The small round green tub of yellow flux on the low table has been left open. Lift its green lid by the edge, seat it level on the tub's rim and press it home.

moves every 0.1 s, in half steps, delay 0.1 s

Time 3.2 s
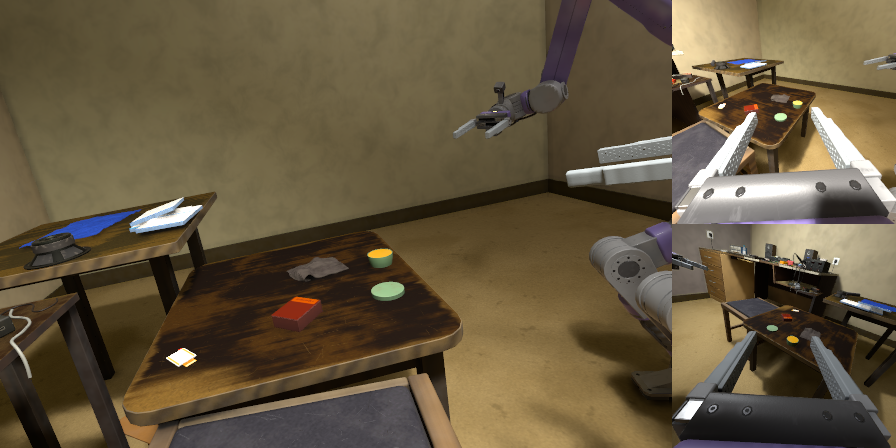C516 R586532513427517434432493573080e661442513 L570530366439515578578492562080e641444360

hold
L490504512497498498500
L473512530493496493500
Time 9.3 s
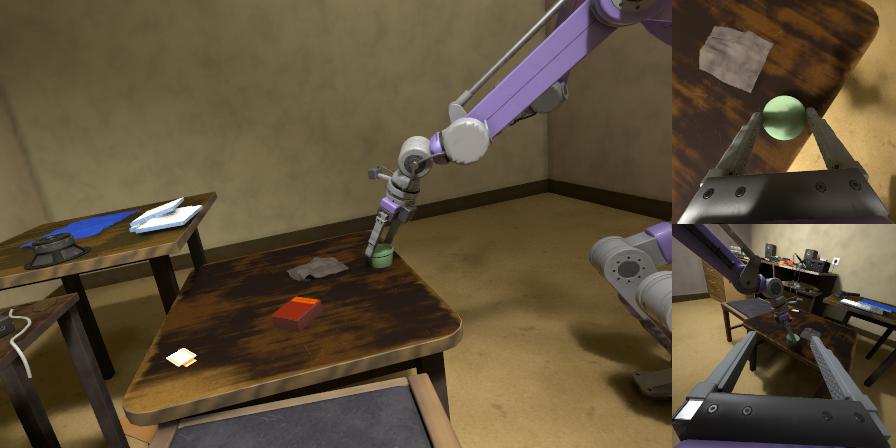C516 R586532513427517434432493573080e661442513 L514585473461585535566500575066e619477419

L500510500
hold
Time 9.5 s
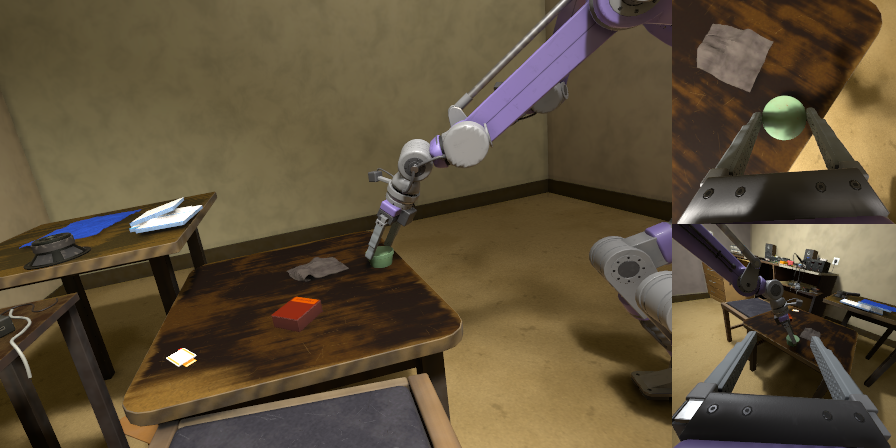C516 R586532513427517434432493573080e661442513 L513586473461585535567500575066e618479419

hold
hold
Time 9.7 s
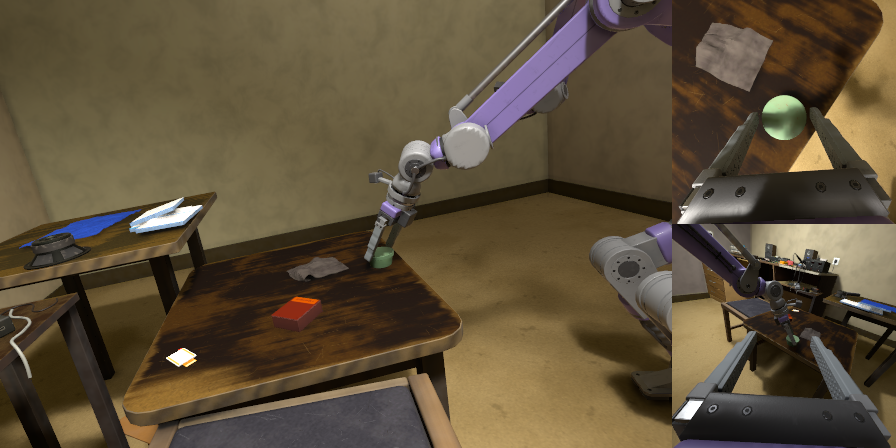C516 R586532513427517434432493573080e661442513 L513587473461585535566500575080e618479419

hold
L500484500
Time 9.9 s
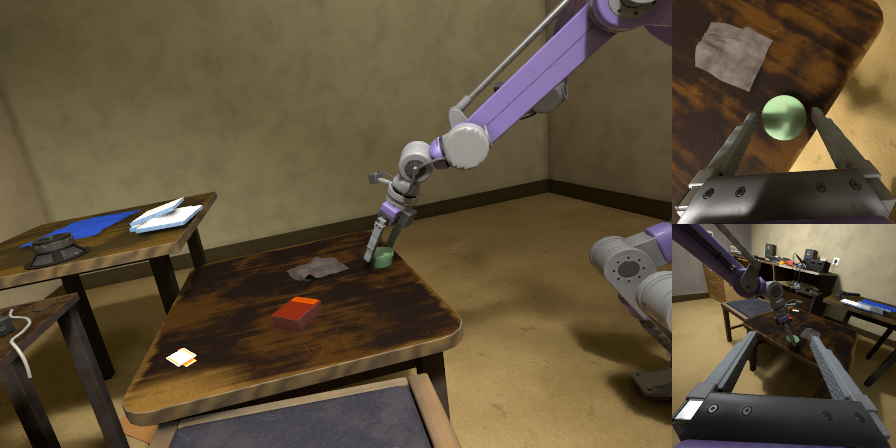C516 R586532513427517434432493573080e661442513 L513587473461585535567500575080e618479419

L500470500500500500460
L499474502500500500460
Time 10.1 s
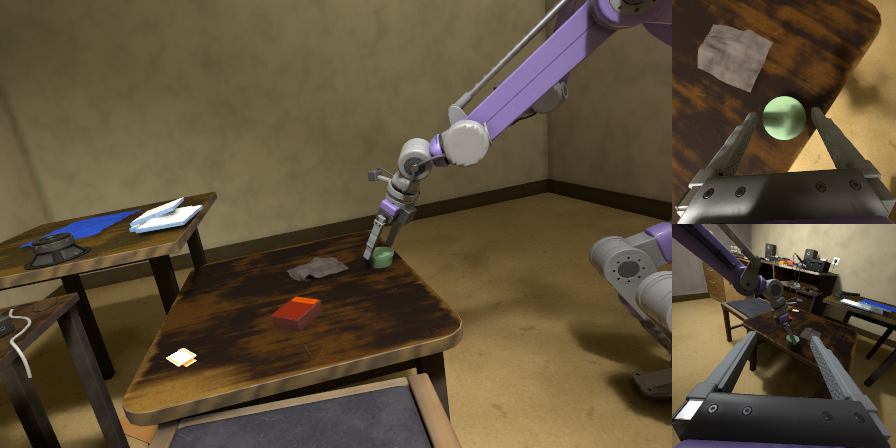C516 R586532513427517434432493573080e661442513 L513585473461585535566500575080e618478419

L496488502500500500460
L496498502500500500465
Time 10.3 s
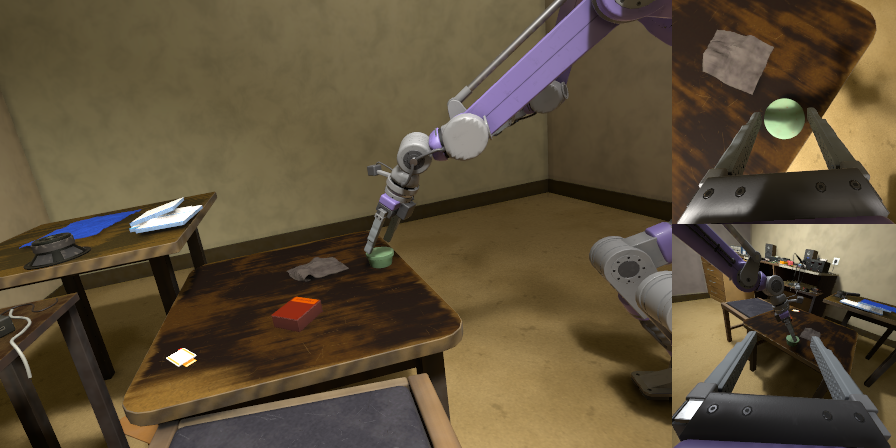C516 R586532513427517434432493573080e661442513 L513582473461585535566500575068e619476418

L499504502
L500508500
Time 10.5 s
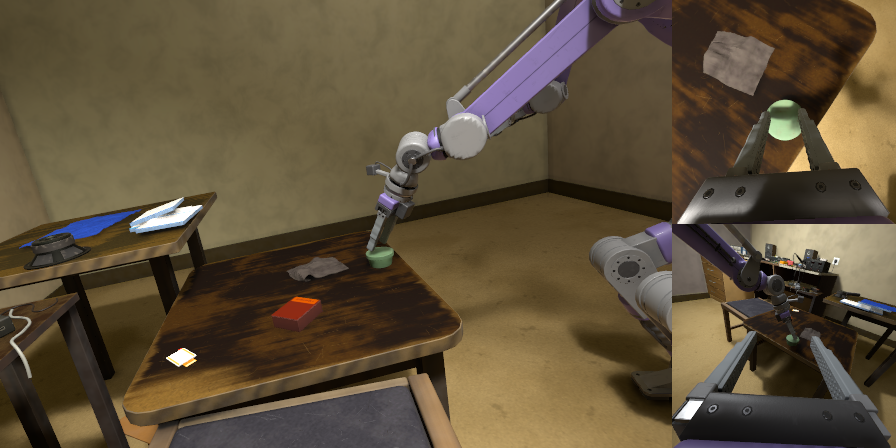C516 R586532513427517434432493573080e661442513 L513582473461585535567500575040e619476418

L500510500
L500514500
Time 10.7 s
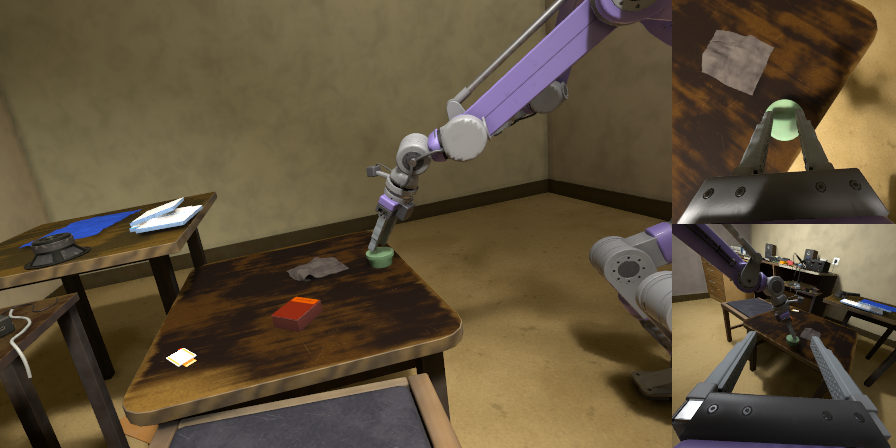C516 R586532513427517434432493573080e661442513 L513583473461585535567500575033e619477419

L500516500
L500518500
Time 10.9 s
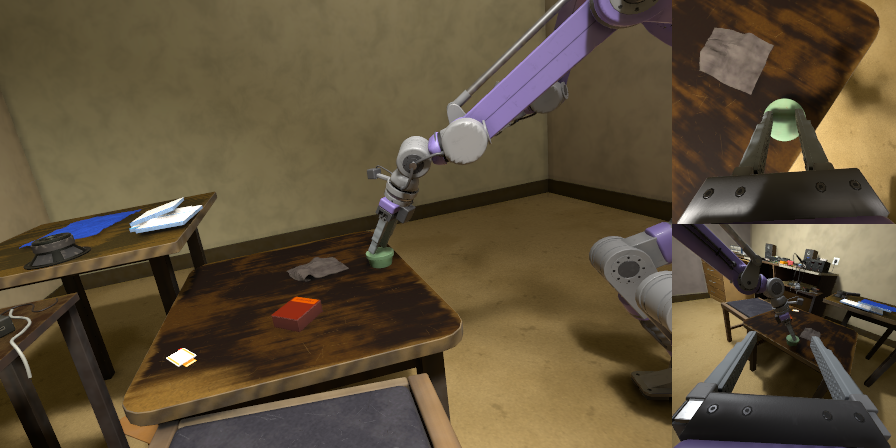C516 R586532513427517434432493573080e661442513 L513585473461585535567500575033e618478419

L500524500
L500530500
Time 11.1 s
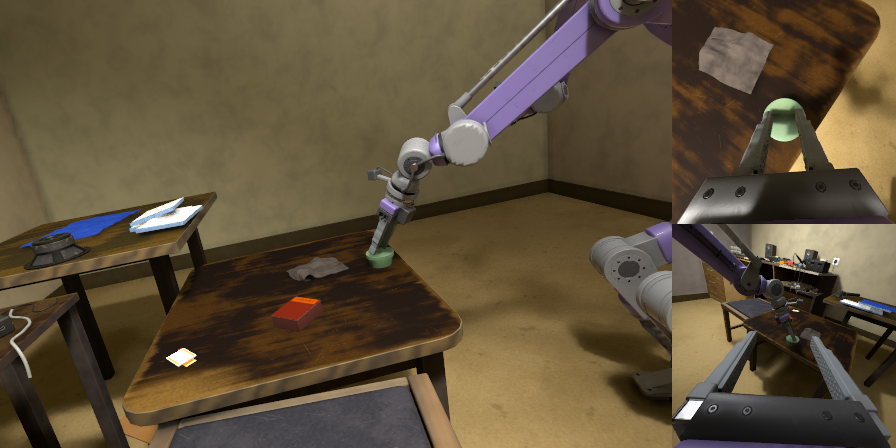C516 R586531513427517434432493573080e661442513 L513585473461585535566500575033e618478419

L500534500
L500536500
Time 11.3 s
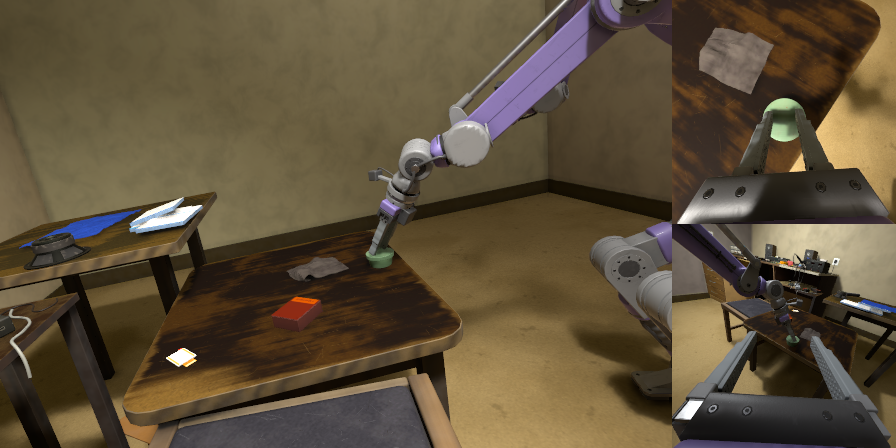C516 R586531513427517434432493573080e661442513 L513585473460584536566500575033e618479419

hold
L500536500496500495500
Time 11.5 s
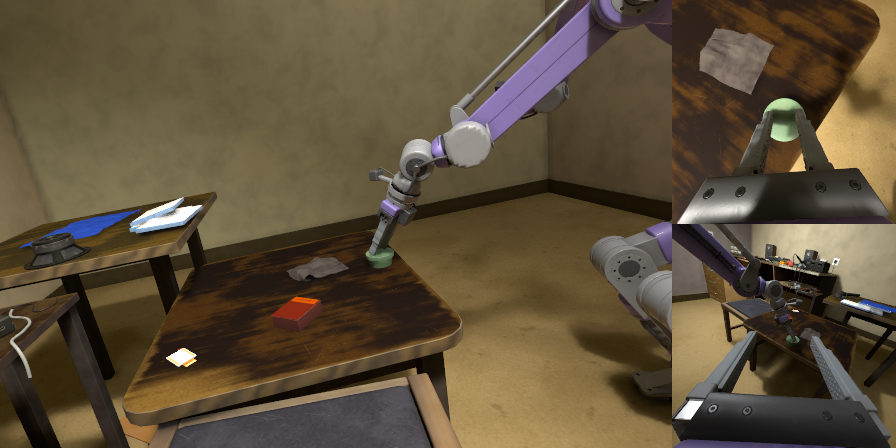C516 R587531513427517434432493573080e661442513 L513585473459584536566500575033e618479419

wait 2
L500518500
L500496500496500495540
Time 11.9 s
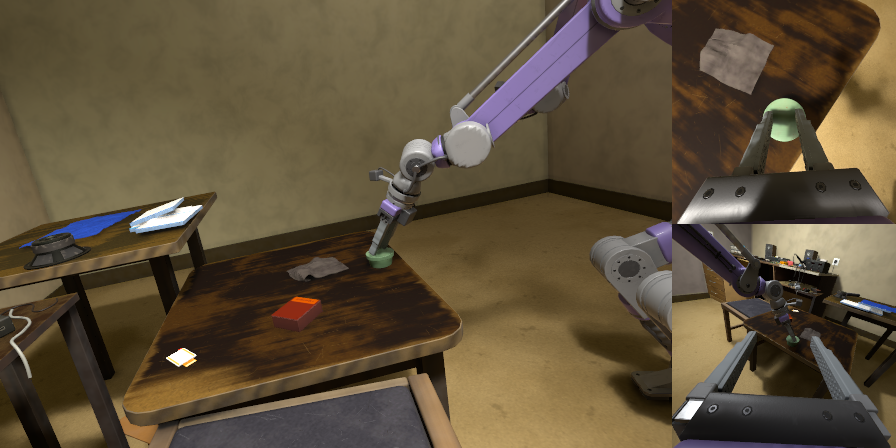C516 R587531513427517434432493573080e661442513 L513585473459584536566500575033e618479419

L505464496498500496540
L511430491498500499540
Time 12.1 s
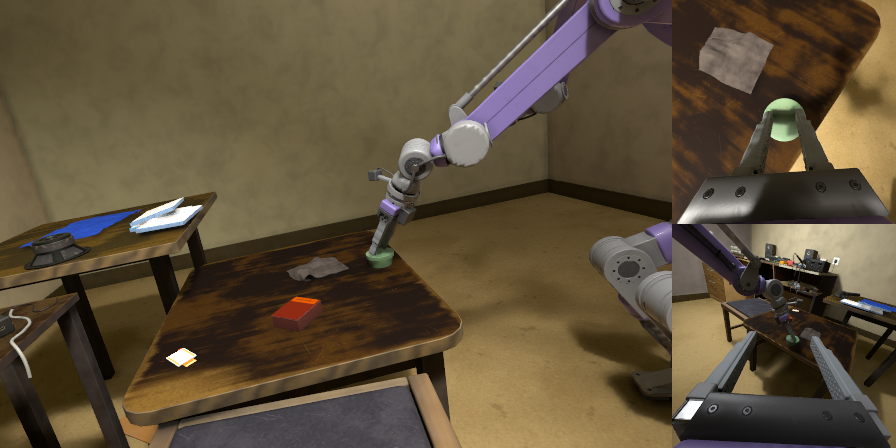C516 R586532513427517434432493573080e661442513 L513585473460585535566500575033e618478419

L520420480498500499539
L525430476
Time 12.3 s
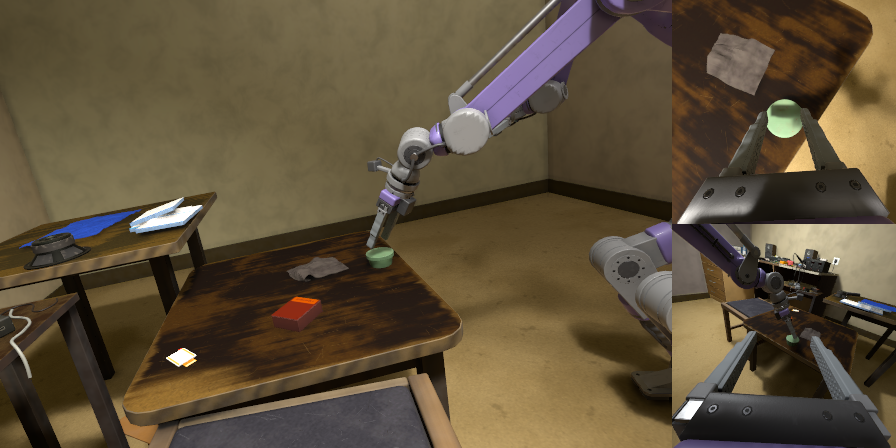C516 R586532513427517434432493573080e661442513 L514580472461585535566500575048e620472418

L524448478
L520466484
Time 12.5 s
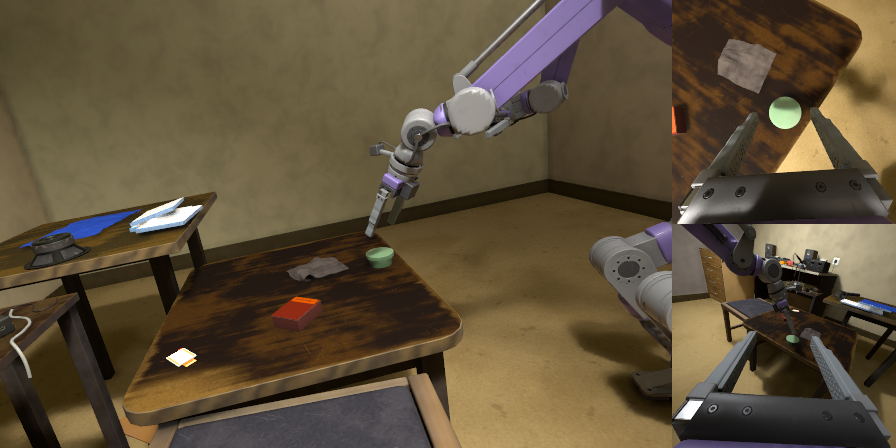C516 R586532513427517434432493573080e661442513 L517570469461586534566500575080e623464416

L510484492
L502496497
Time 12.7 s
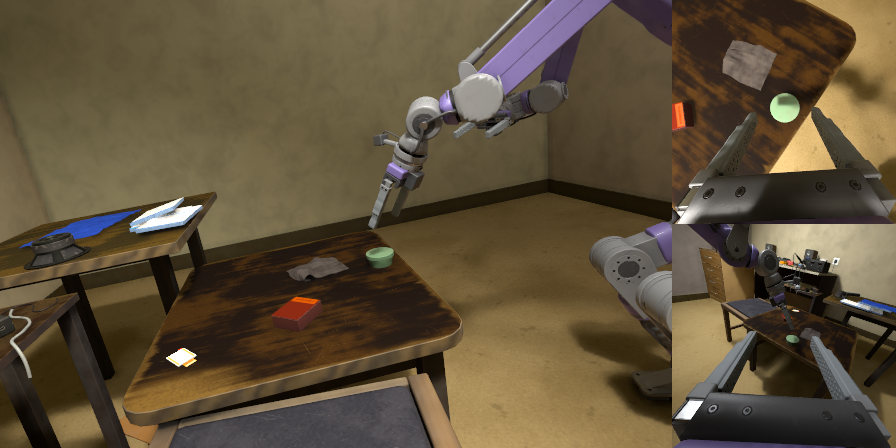C516 R586532513427517434432493573080e661442513 L519566467461586534566500575080e626460414

hold
hold
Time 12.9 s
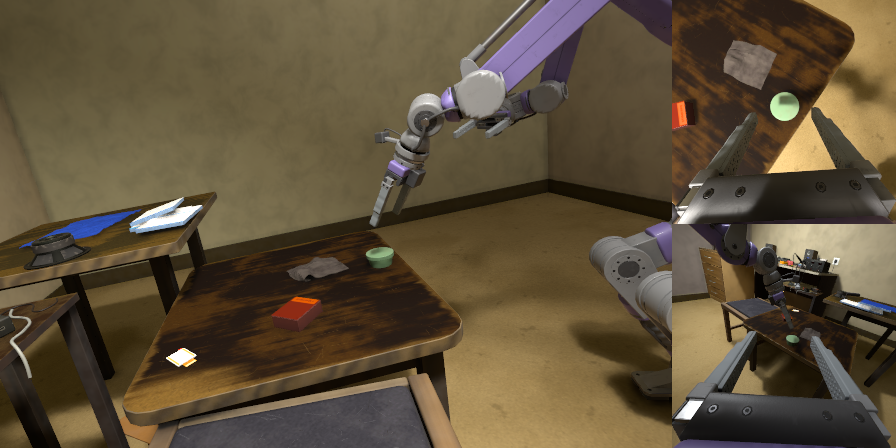C516 R586532513427517434432493573080e661442513 L519565467461586534566500575080e626459414

hold
hold
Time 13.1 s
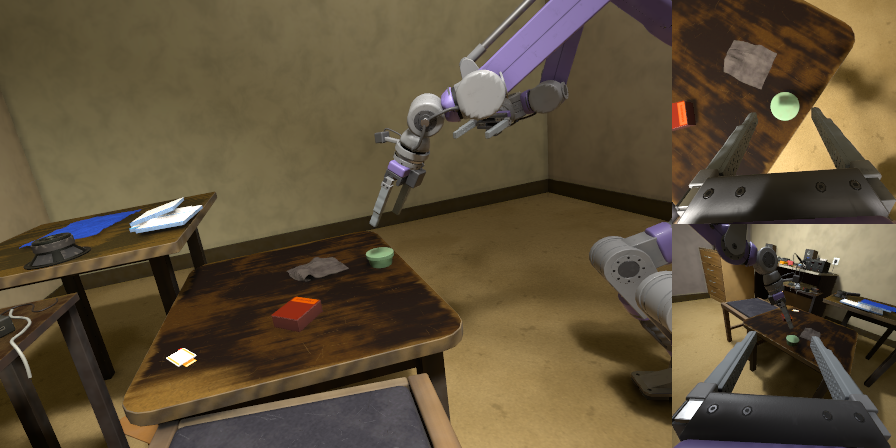C516 R586532513427517434432493573080e661442513 L519565467461586534566500575080e626459414

hold
hold
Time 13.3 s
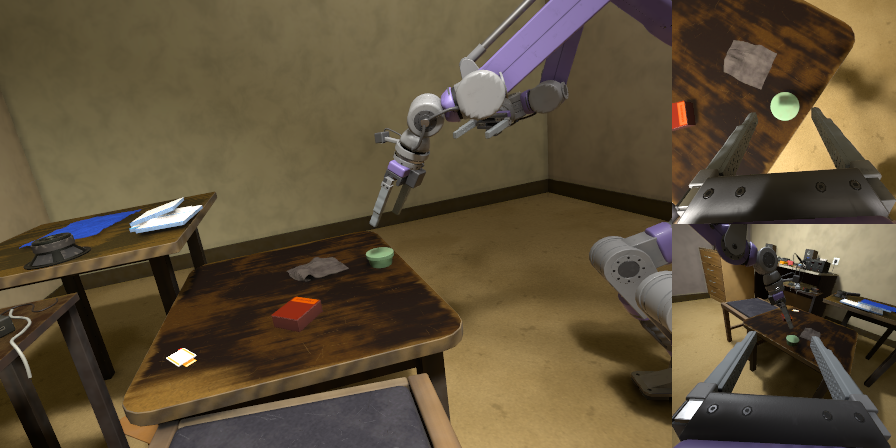C516 R586532513427517434432493573080e661442513 L519565467461586534566500575080e626459414

hold
hold
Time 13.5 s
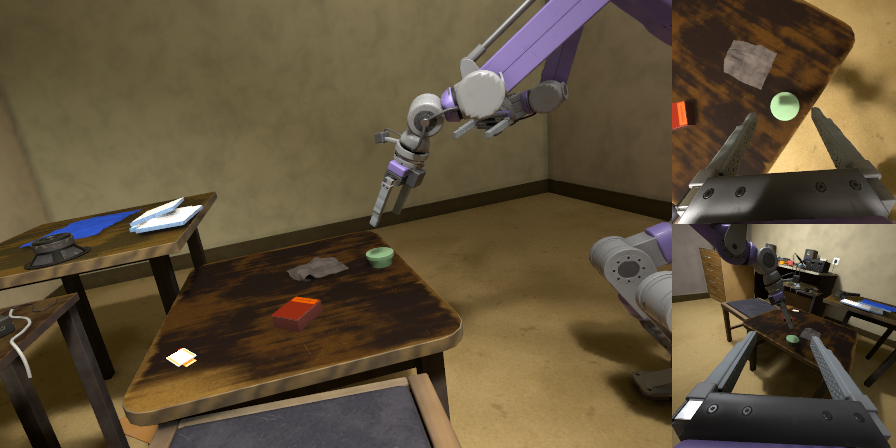C516 R586532513427517434432493573080e661442513 L519565467461586534566500575080e626459414

hold
hold
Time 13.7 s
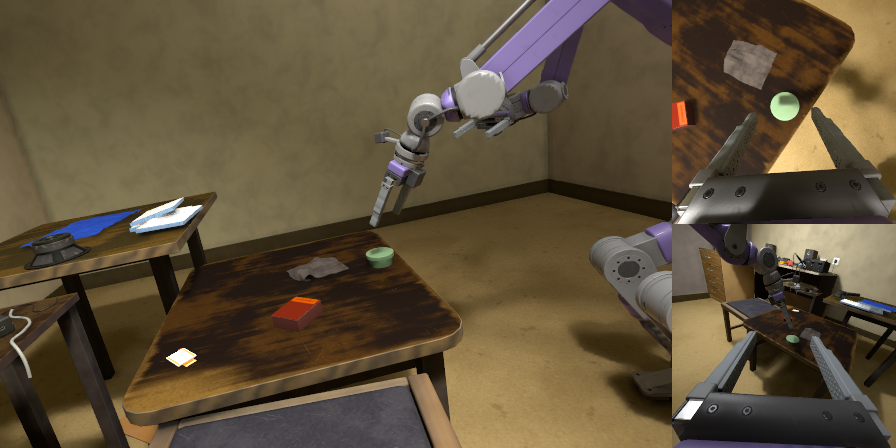C516 R586532513427517434432493573080e661442513 L519565467461586534566500575080e626459414

done
